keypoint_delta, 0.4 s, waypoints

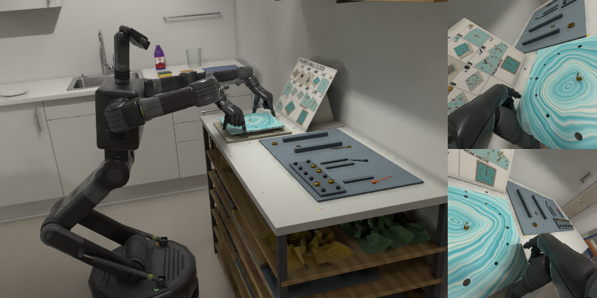R 6 599 1812, -1 100 1, 85 1 -53, 65, tips 15 -9 124, 15 99 126, 7 44 74, -10 40 63, -21 38 58. L 156 606 2048, -1 100 0, -85 -1 53, 67, tips 15 9 124, 15 -102 125, 6 -43 74, -10 -40 65, -22 -39 59. Base. Camera 645, -3 36 93, 100 7 0

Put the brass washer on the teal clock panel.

R489440467498501486501500511t500500500i500503499m500500500r500500502l500501502 L499492500497501502505501498t500501500i500500500m500500500r500500500l500500501 B500500500
